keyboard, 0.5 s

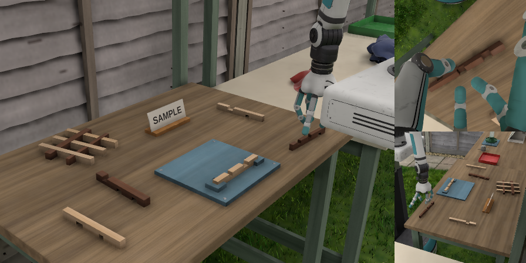R 352 553 1268, 0 100 0, -72 0 69, 34, tips 0 -25 147, 111 -36 131, 15 20 146, -14 20 146, -111 -36 131. Base. Camera 1489, 1 42 91, 100 -2 0

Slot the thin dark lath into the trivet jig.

> d6 w32
